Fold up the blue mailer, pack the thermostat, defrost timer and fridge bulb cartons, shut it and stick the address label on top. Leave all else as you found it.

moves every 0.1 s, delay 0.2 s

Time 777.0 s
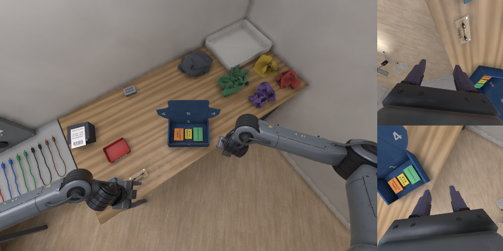C569 R541688303505597522590505457047e606601270 L444692253523597500500499600068e361602225 E500569

R498492538494531508497e487482516 L504491564500500496479
R498493535494531508500e487488512 L505491563500500495500
R498493535494531508497e486490512 L504491563501500495500
R499493537494530508500e484494511 L504492562501500495500
R498493539494530508500 L505491563501500495500
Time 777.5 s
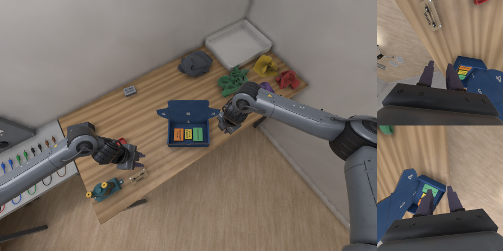C569 R540683324499600508549508413033e598591279 L446687288532595500500500600032e370607241 E500569

R497494541495528507500 L505491564501500496500
R496496540495525506500 L504492563500500496500
R495501531497517505500 L504492563500500496500
R494506520499508502500 L504492562501500496500
R497506509500503500500 L504494556501499497500
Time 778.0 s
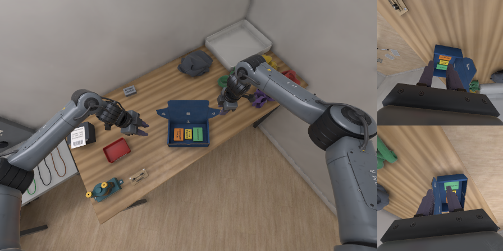C569 R538681345488599501502502400033e584591285 L449683323540591501501499600032e385608261 E500569

L504497550501499498500
L506503536
L507508522
R500501499 L503507510
hold
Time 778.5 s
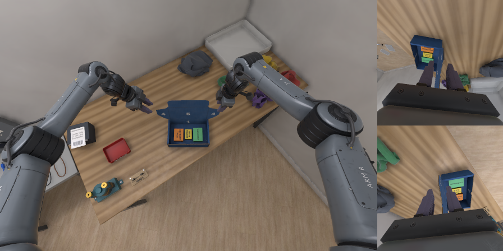C569 R537682347488599502500502400033e581591286 L452682346544590501500498600032e404603277 E500569

hold
hold
hold
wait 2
R500499501 L501501501
hold
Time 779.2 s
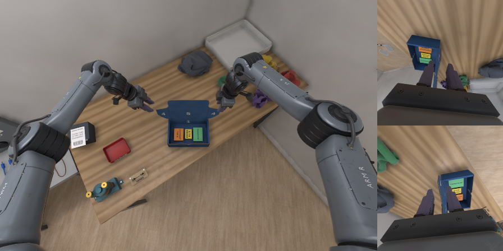C569 R537683347488599502500502400033e581592286 L452683347544590502500498600032e404602278 E500569

hold
hold
R499515501499501500500 L506513501498499500500
R497529502497502500500 L512525502497498500500
R497531500 L514527501
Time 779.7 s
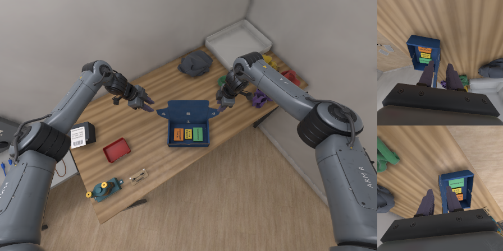C569 R537685348488599501499501400033e579592286 L453685348544590501499499600032e407603279 E500569

R496523501 L510522501
R498514500 L506512500
L502504500
hold
R501499500500500500468 L500500500500500500468
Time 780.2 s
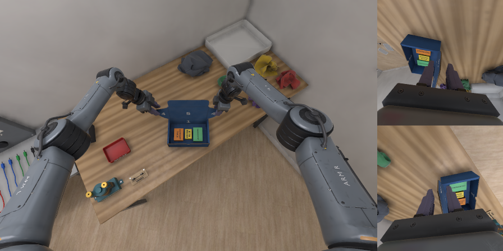C569 R536695348488599499498499400033e570597286 L458695348544590500498501600032e417605281 E500569

R501500500
hold
R499500500
hold
hold
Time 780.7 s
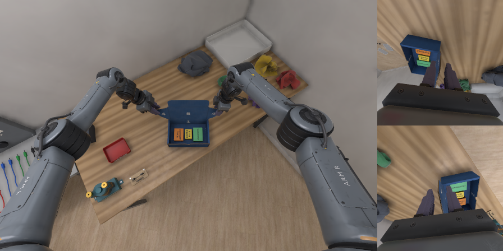C569 R536695348488599499498499400032e570597286 L458695348544590500498501600017e417605281 E500569

hold
hold
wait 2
R499501496501511500500 L502501495500490500500
R498501492501521500500 L502501490501479500500e459531467
R497501488501525500500 L503501485501474499500
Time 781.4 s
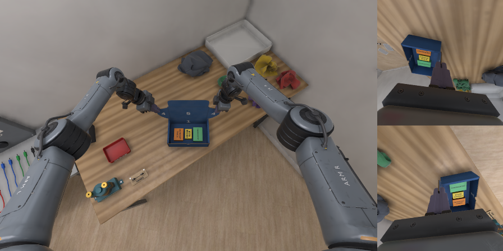C569 R536695347488599500496499400003e572598285 L458695348544590501496501600002e413607279 E500569

R496501487501528501500 L505501485501472499500
R494502486501530501500 L507501485502470499500
R493502487502530501500 L508501485502470498500
R492502487502530502500e513511490 L510502485503470498500
R491502488503530502500e509511491 L511502487504470498500
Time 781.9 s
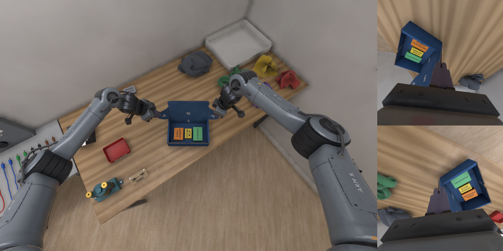C569 R534695341490599509447502415003e585604279 L460695340536590525447498585002e396622258 E500569

R490503488504530502500e506513490 L512503487504470497500
R489503489504530503500 L513503488504470497500
R489504490505530503500 L514503489505471497500
R489504491506530504500 L515504490506471496500
R488505492506529505500 L515505491507471495500
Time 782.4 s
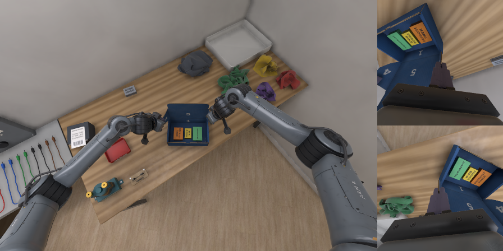C569 R529696335495598521409504459003e588611274 L466696333518586548409496541002e397633244 E500569

R488505493507529505500 L516505493507471495500e512505504
R490507493510523504500 L513507492510478495500e507497514
R495510491514510503500 L507511490514490497500e500492515
R498513488518501501500e525500487 L502514486517498499500e500491515
R499515486519499500500e522492495 L501516486518501500500
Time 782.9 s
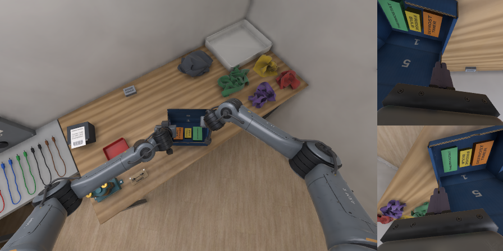C569 R524698331501594535400499505002e587619268 L473698329498577563400501495002e401635244 E500569

R499515487519499500500e513488503 L500517488519501501500
R500516488518499500500e501488510 L500517490519500501500
R501516490517499500500e488489516 L501516492518500501500
R501513493514499500500 L501513494515501501500
R501509496510499500500 L501509496511501501500
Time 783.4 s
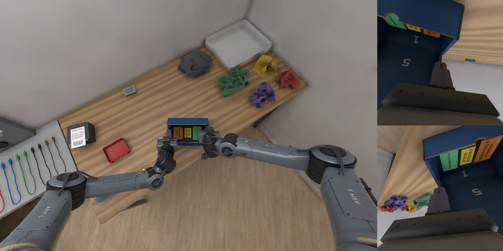C569 R523707324501573568400496506002e593614270 L473707322497548588400505494002e411637249 E500569

R501505499505500500500 L500504499
L501501500502500500500
hold
R500500500 L500500500
R500500500500500500516
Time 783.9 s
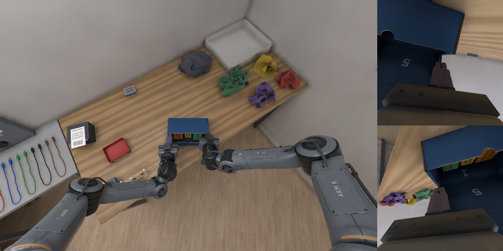C569 R523710323501564577400495506002e588613272 L473711321497536593400505495002e417640246 E500569

hold
hold
hold
hold
hold
R500499499
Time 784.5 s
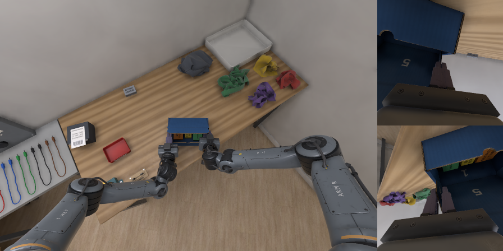C569 R523710323501564577400495505018e588613272 L473711321497536593400505495002e417640246 E500569

R503489489499499500500
R507476478499497498500
R513467476495488494500
R515464480491478489500e544461497
R513463488489473487500e544461492
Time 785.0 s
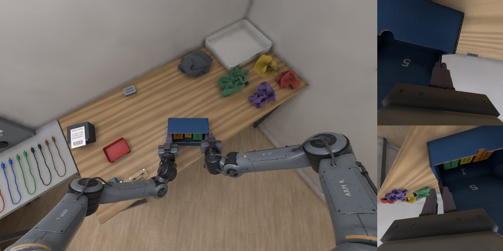C569 R526701315497567574400499497018e597606273 L473711321497536593400505495002e417640246 E500569

R505465496489472486506e535469490
R498469505489472486500e517473499
R491473511488472486519e497474512
R487476516488473485500e482473522
R486479517488473485514e474472525
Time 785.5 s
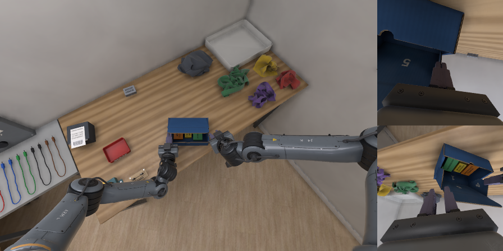C569 R527683314483583553418517446037e610588273 L473711321497536593400505495002e417640246 E500569

R483480516488473485500
R480481515488473485515
R474485513488473486500
R469491510488473486500
R463497507489474486500e434487519
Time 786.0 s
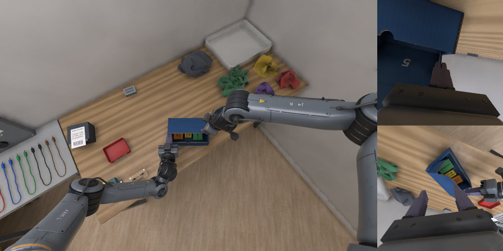C569 R519673322486595528457519412066e596577283 L473711321497536593400505495002e417640246 E500569

R461502504490476488500e429492514
R467505502493484492500
R476507501497492496500
R488505501499497498500
R496502500
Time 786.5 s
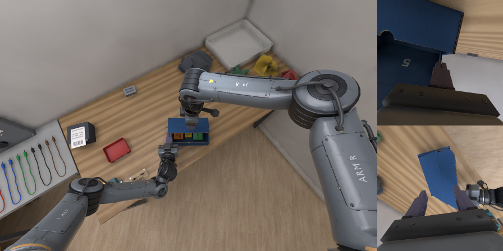C569 R499673325499600507499507400066e560572292 L473711321497536593400505495002e417640246 E500569

hold
hold
R500513505
R500525508
R500525502501499500500
